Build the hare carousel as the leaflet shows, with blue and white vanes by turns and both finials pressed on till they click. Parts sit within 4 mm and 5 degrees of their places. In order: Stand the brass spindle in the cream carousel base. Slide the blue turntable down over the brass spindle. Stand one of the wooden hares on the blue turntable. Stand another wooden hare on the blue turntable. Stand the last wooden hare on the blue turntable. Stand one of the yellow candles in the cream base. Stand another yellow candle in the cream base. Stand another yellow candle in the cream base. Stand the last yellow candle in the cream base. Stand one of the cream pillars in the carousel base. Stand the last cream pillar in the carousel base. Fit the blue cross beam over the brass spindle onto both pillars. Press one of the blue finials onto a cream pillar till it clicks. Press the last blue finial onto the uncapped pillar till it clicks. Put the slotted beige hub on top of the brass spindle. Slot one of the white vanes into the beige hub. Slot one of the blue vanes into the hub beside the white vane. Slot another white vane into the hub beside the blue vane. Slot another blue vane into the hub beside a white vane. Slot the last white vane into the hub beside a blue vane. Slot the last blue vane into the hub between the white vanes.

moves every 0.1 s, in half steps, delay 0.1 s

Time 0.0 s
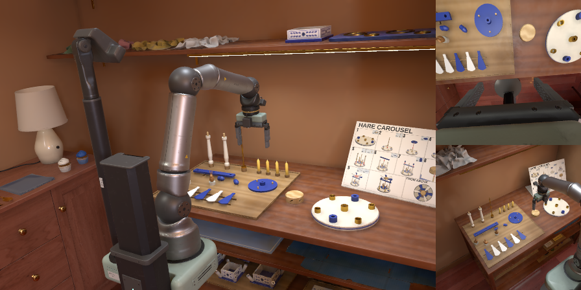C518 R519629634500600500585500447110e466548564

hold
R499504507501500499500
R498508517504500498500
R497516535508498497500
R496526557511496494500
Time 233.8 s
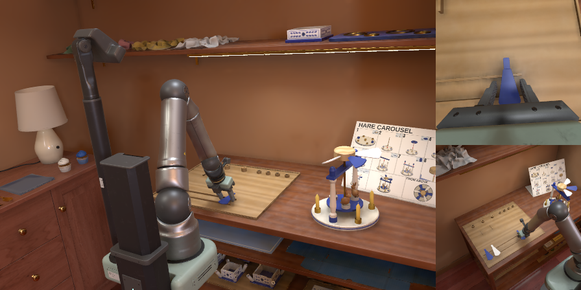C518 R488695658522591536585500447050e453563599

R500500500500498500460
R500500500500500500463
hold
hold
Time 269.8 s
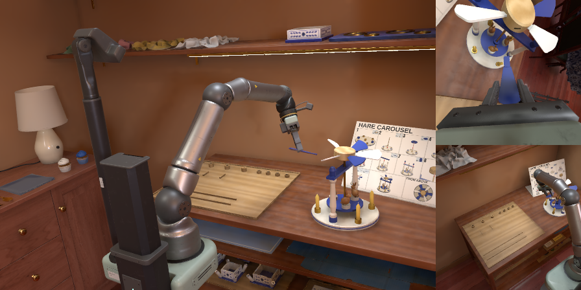C518 R567634623517586452484454412039e492569590

R543482477494510500500
R528488485497506500500
R515494492
R507498498499502499500
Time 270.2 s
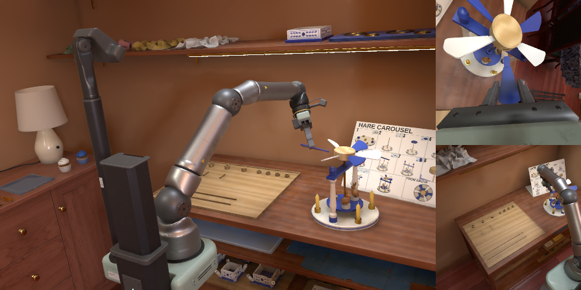C518 R574631619514585449479452415039e497574591

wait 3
R500500500
hold
hold
R507502498
R514504494
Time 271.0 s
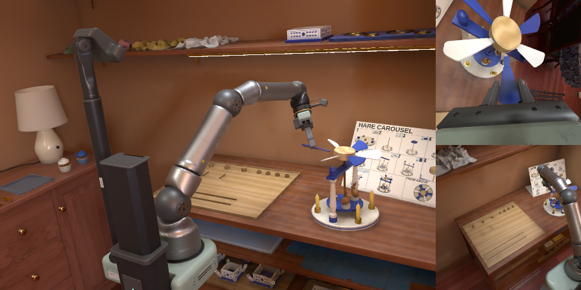C518 R575631619514585448479452415039e498574591

R515506492
R513504495
R511502497
R513504495
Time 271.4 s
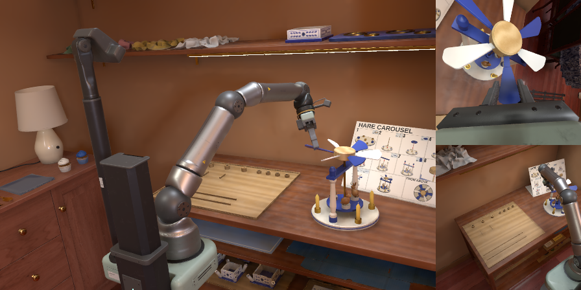C518 R578632618514585448479452415039e500576591

R517504494
R520504494
R517504494
R514504494
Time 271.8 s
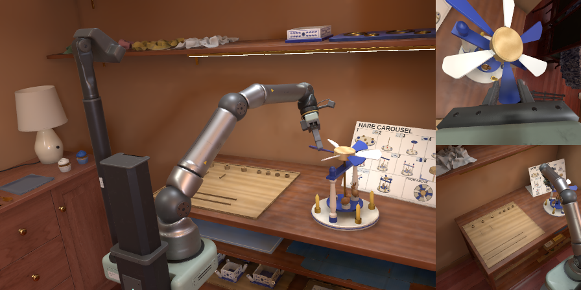C518 R582633616514585448479452415039e502578591

R510502495
R506502497
R501500499501498499500
R500500500
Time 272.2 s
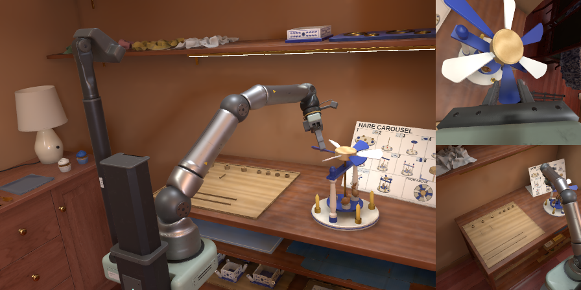C518 R583633615515585449479452415039e503578591

R497500500500496497500
R497504500
R496502499500496497500
R499502499500496497500
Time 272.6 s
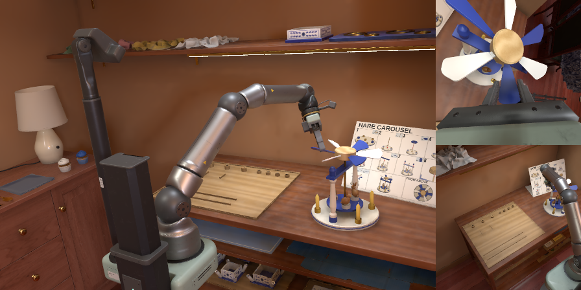C518 R583633615517584449480452414039e501576590

R499500499500496497500
R497502497498496496500
R497502497500496494500
R497502500500496497500
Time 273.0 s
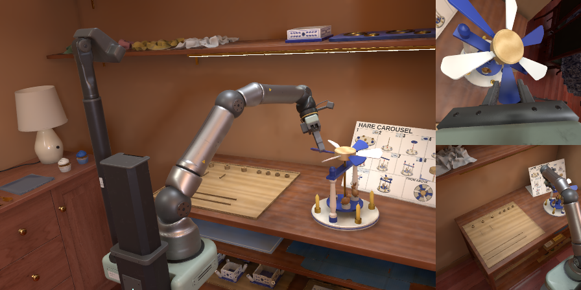C518 R582634615522583449481453414039e498574590

R499502499500496497500
hold
R497500500501498499500
hold
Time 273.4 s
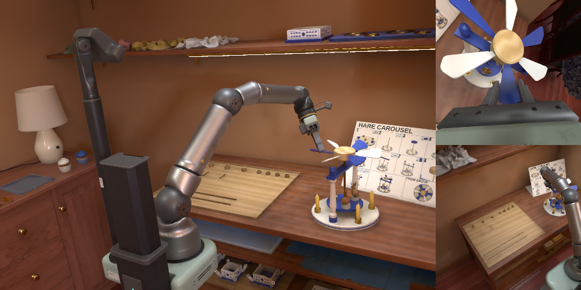C518 R582634615524583450483453413039e497572589

hold
hold
hold
R500500500500500500511
hold
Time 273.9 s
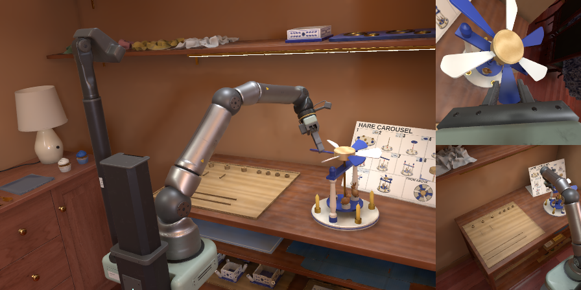C518 R582634615524583450483453413039e497572589

hold
hold
R499494501
R499486504
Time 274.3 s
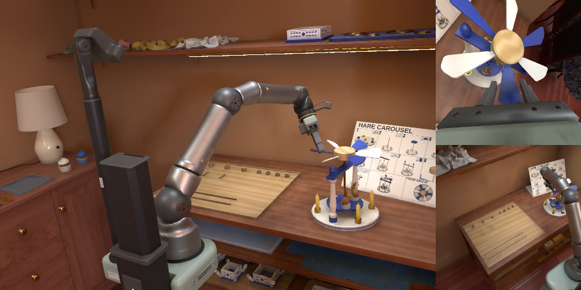C518 R582634615524583450483453413050e497572589

R496470507
R495454511
R496450513500496500500
R499462513501490501500
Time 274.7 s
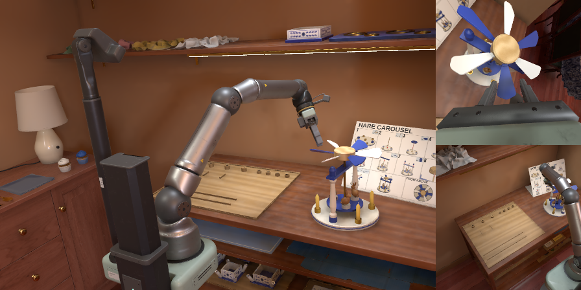C518 R581625617525583451484453413050e496572589

R503478511504484501500
R507494510507478504500
R512506508510474504500
R513510509511470502500
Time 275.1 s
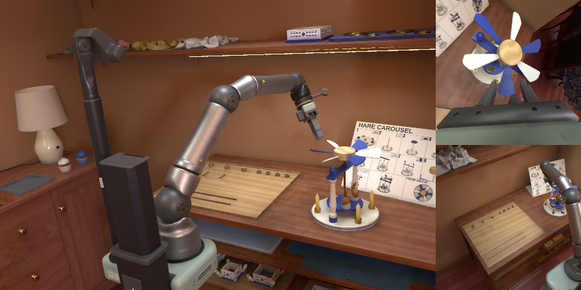C518 R582623619530586459499458409050e495569586

R510510512511466502460e498480468
R513510512510466504460
R512510511510466504462
R510510512511466502500
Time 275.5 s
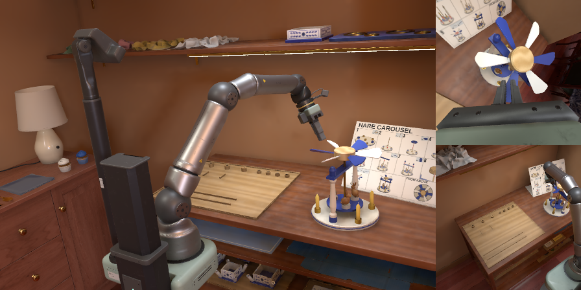C518 R585625622536590475523465409000e494565579

R510510512511466502500
R510510512511468505500
R509508511510470504500
R509506508509476503500
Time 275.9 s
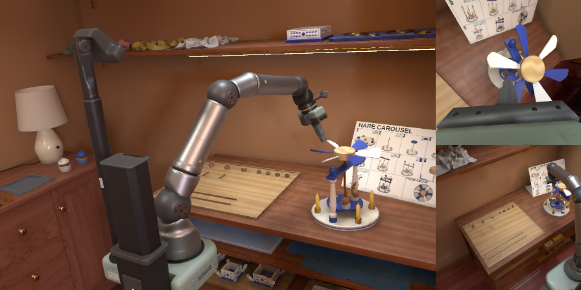C518 R587627625538592491546473415000e494563574

R504504507507482501500
R503504503504488501500
R500502503504492501500
R501502501
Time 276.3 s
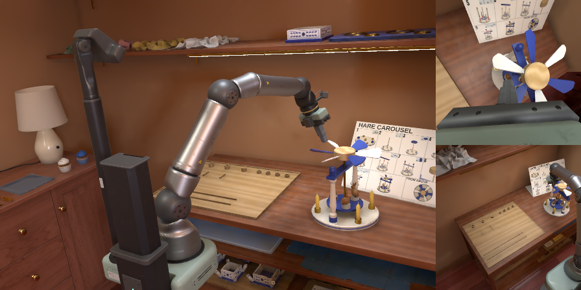C518 R588628626537593499555477420000e495562571

hold
hold
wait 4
R503506500
R507514498
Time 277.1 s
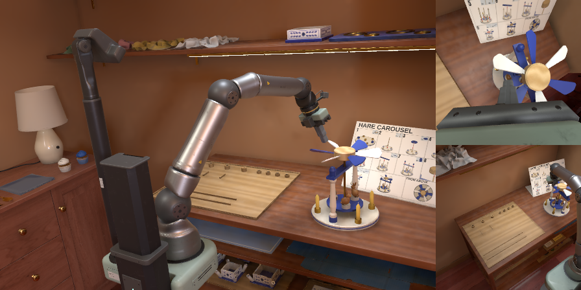C518 R588629626537593500555477420000e495562571

R511524497
R513530498499500499500
R511528500
R508522500
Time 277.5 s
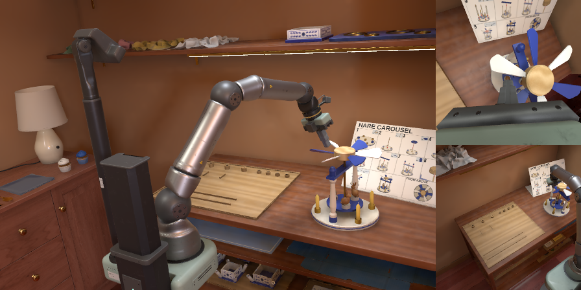C518 R591634626538593499555477420000e497564572

R504514498
R503506500
R503502503501502501500
R503500503501504501500
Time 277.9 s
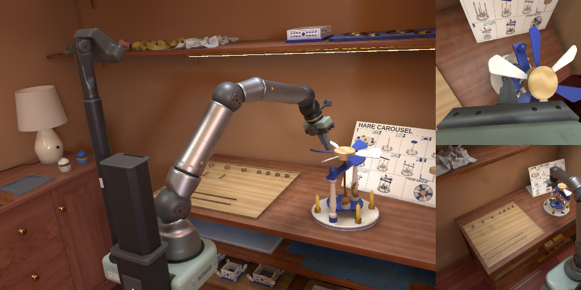C518 R592636625537593499555477419000e498565573

R503500503503506500500
R501500501503506500500
R503500500501504499500
R504500501500504500500
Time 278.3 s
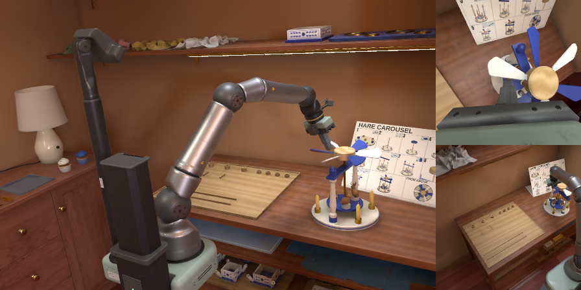C518 R592636626538593499551478417000e499565573

R503500503501504501500
hold
R503500500501502499500
R504500501501504499500
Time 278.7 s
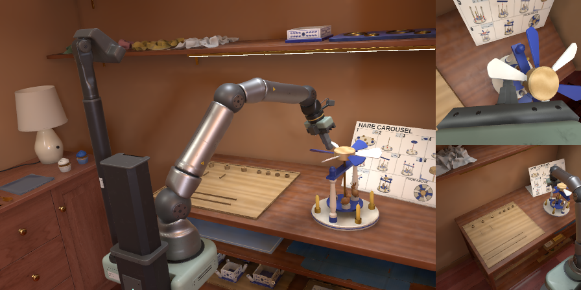C518 R593636626537593499549479416000e499566574

R510500504503508500500
R520500505506514500500
R538500506511524500500
R554500504514534500500
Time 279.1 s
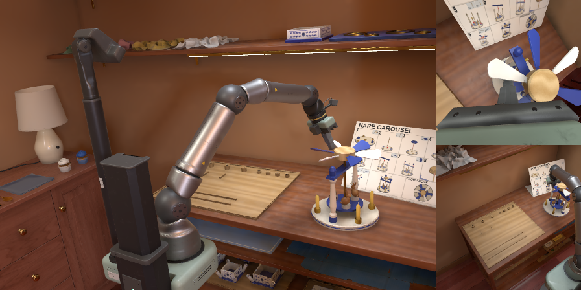C518 R597636627537593499539483410000e502569576

R565500492517544499500
R567500481520550499500
R561498467520550499500
R551498460520546499500
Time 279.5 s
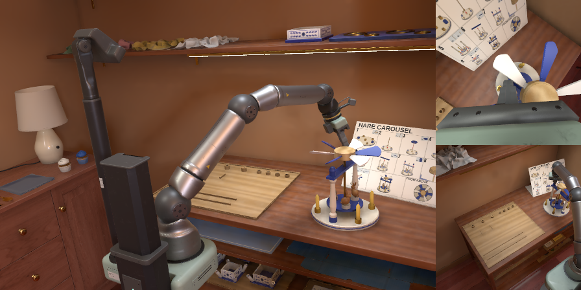C518 R611636623537593498505497400000e512579579

R535498459518542498500
R526498458516538498500
R516498466511530500500
R510500471508524500500
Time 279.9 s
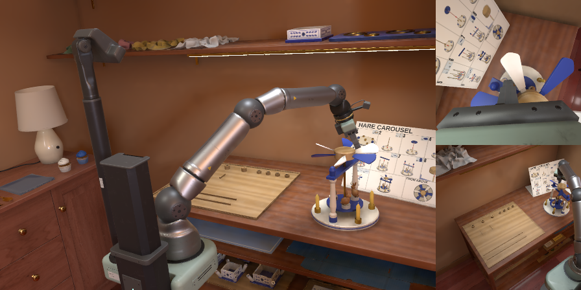C518 R618635615537593499476508403000e514580576

R505500480506516500500
R501500487504508498500
R500500497
R499498504500498500500
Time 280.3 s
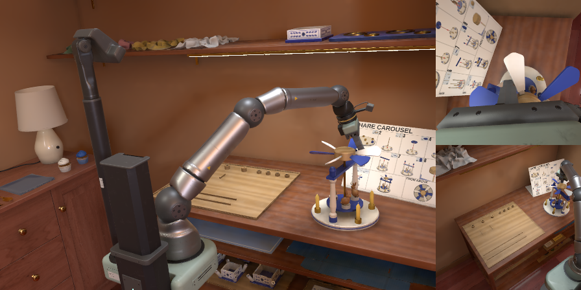C518 R618636612538593499469512406000e514579575

R499500507497496500500
R499500504497496500500
R500500503
hold
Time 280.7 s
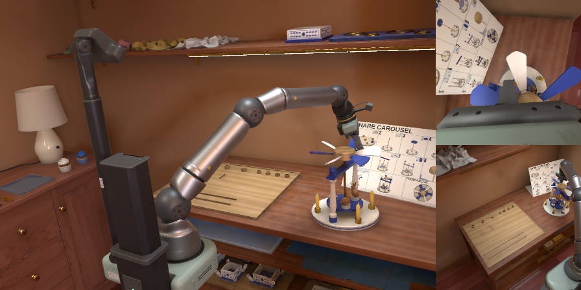C518 R618636613537593499471510405000e514580575

hold
hold
R494490500
R490476499500498500500
R487460496503496500500
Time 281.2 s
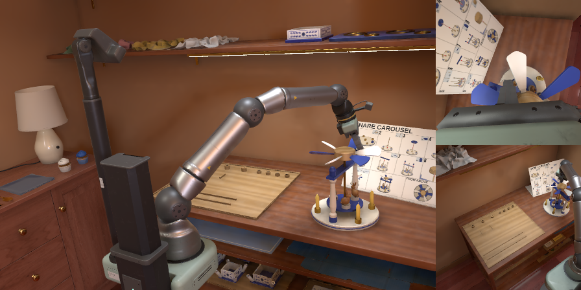C518 R617633613538593499472511405000e513578575

R490454490504492501540
R497462480507484501540
R506472473511476502540
R513478466516470504527
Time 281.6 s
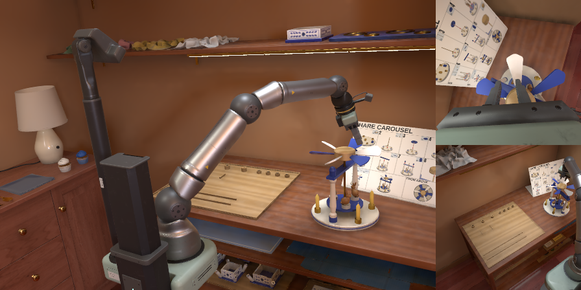C518 R616625609536593509482516403040e512574569

R513480466517468502500
R512486467517466502500
R512496473517466502500
R511508477517466502500
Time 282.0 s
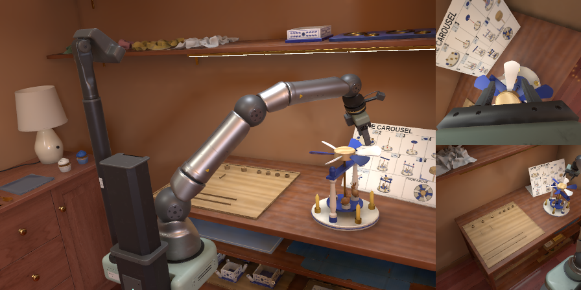C518 R619622602530591529507528404057e516575557

R505512483517468502500
R501518490517472502500
R501522496513476501500
R499520499509482503500
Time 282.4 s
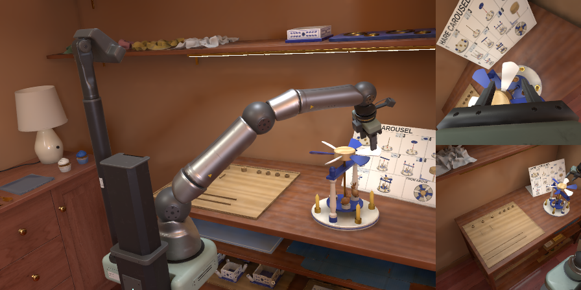C518 R620626599521587545527539412057e521579549

R500514500506490503500
R500508500503494500500
R499504501
hold
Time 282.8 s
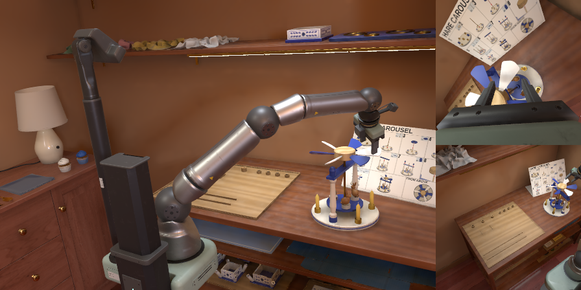C518 R620628599517586548532541415057e522581548

R500500500
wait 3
R500508503
R502514507
R506524514
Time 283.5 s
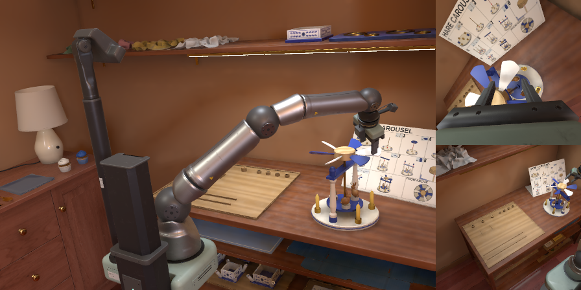C518 R620629600517586548531541414057e522581548

R508532518
R508534518
R505530515500498500500e511514500
R503518508500494497500
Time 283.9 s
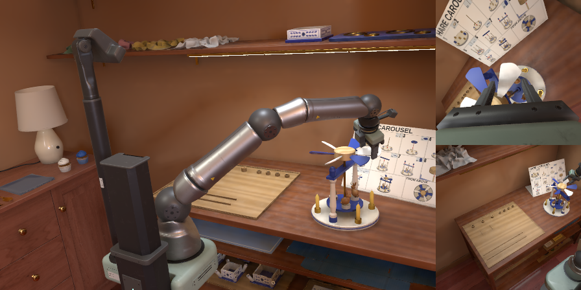C518 R621635603517586548532541415057e525584549

R501506501498492496500
R500500503497490494500
R500500503498488493500
R500500500498488493500
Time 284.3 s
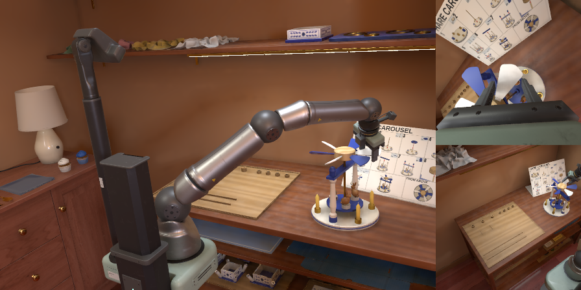C518 R621637604517586548539539416057e525585549

R499500499498490493500
R500500500498492496500
R500500500499494499500
R500500500499496499500
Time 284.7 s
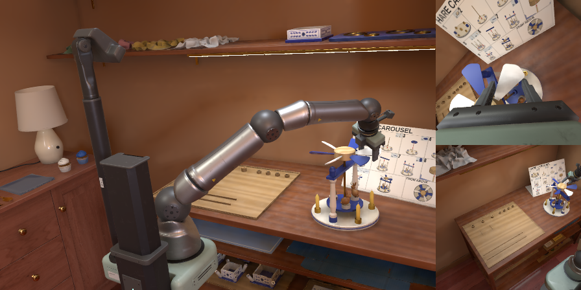C518 R621637604517586548546536419057e525585549

hold
R500500500500498497500
hold
R500498500500496497500
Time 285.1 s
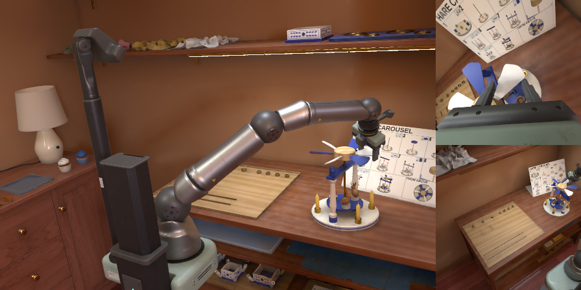C518 R621637604517586548549535420057e525584548

R500498500498494496500
R500498500497494494500
R499498501497496494500
hold
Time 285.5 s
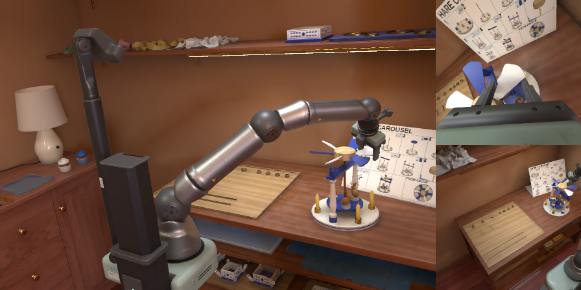C518 R621637604518586548553532421058e524583548

R500500500499498499500
R501500499500500500500
R500500500501502501500
R500500500500504503500
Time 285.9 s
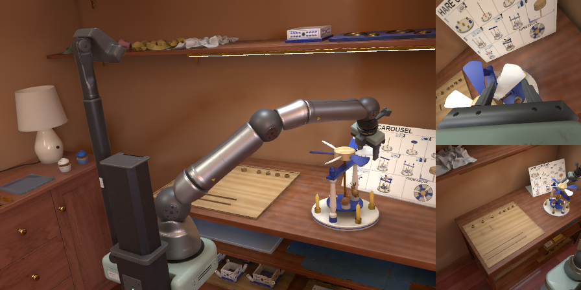C518 R621637604519586547553532421057e524583548

R500500500500504503500
R500500500502506504500
R500500500502506504500
R500500500502508504500
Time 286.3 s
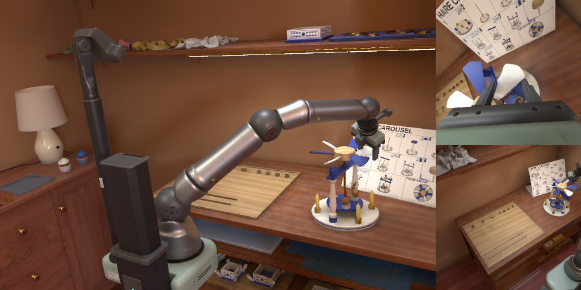C518 R621636604518586547549534420057e524584549

R500500500502508504500
R500500500503506503500
R500500500501504501500
hold
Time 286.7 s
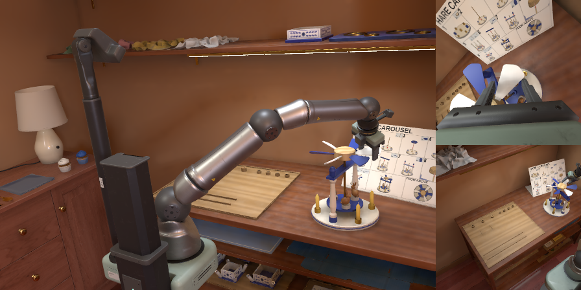C518 R621637604519586548544536418057e524583549

hold
hold
R497490494
R494478489
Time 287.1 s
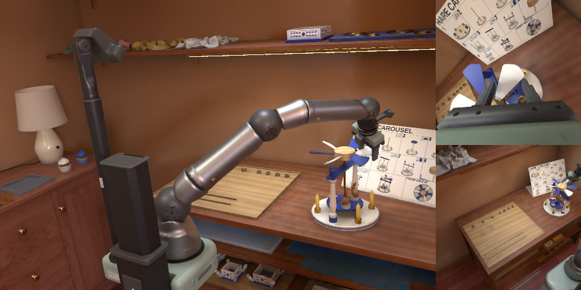C518 R621636604519586547544536418057e524583549

R494464483500504500500
R494456480500508500500
R495464485501512501500
R498478493501512501500
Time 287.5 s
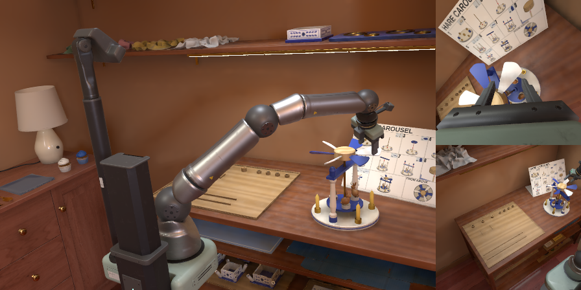C518 R620627600521586547539536415057e521579547

R501484499501516501500
R500480500501522501500
R496480496501530501500
R496482493501534501500
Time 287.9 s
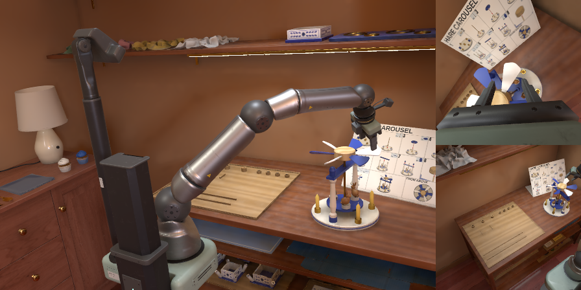C518 R620624600528586543524538410057e516574548

R490484490501536501500
R486490489501538501500
R481498488501538501500
R478504485501538501500
